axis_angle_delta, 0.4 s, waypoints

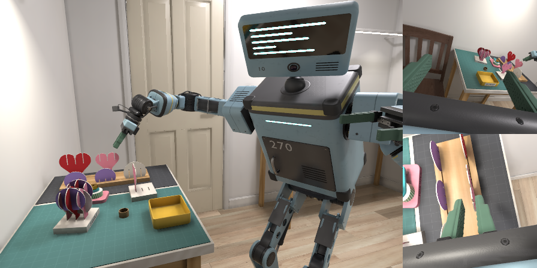R 546 -588 951, 52 -24 -82, -40 -92 1, 18. L 410 286 1117, 74 -67 -7, -66 -74 10, 110. Base. Camera 992 419 1205, -67 -71 -20, -72 69 -1

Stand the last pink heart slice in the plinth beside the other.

right position: 0.5 -0.4 -4.3; rotation: -0.05 0.10 -0.99 0.6
left position: 0.0 0.0 0.0
base: 0.0 0.0 0.0
